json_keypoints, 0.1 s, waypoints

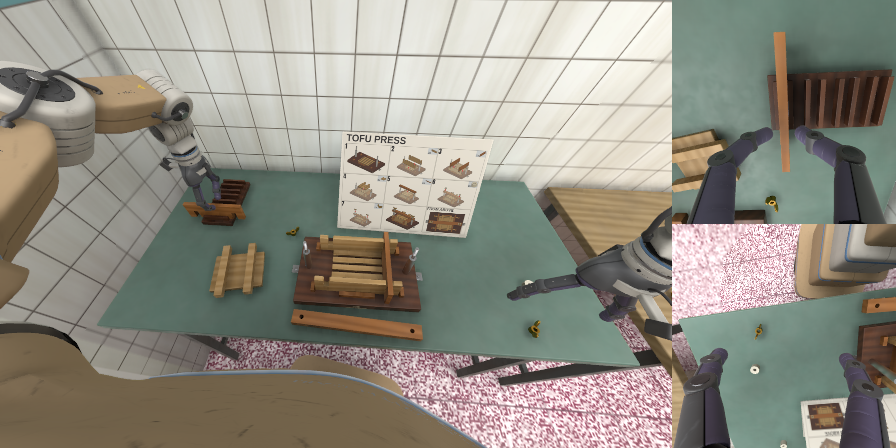R 330 -331 179, 0 0 -100, 0 100 0, 126, tips 0 -74 146, 0 74 147. L 473 487 91, 0 0 -100, 98 17 0, 25, tips 0 21 146, 0 -21 147. Base. Head 14 52. Camera 93 19 592, 60 15 -79, 25 -97 0
{"right": {"points": [329.7, -330.5, 299.3, 329.7, -403.8, 179.5, 329.7, -257.7, 179.1], "thumb": [0.0, -74.4, 146.1], "index": [0.0, 73.7, 146.7]}, "left": {"points": [472.8, 487.4, 210.6, 494.7, 491.1, 90.5, 450.6, 483.3, 90.6], "thumb": [0.0, 20.8, 145.8], "index": [0.0, -20.6, 146.5]}, "base": [0.0, 0.0, 0.000], "head": [0.248, 0.900]}

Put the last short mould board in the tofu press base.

{"right": {"points": [330.0, -331.0, 299.2, 329.7, -404.1, 179.1, 329.9, -258.0, 179.2]}, "left": {"points": [474.1, 488.0, 187.3, 495.2, 491.5, 67.1, 450.8, 483.6, 67.6], "thumb": [0.0, 21.6, 145.7], "index": [0.0, -21.6, 146.5]}, "base": [-0.2, 0.1, 0.000], "head": [0.242, 0.900]}
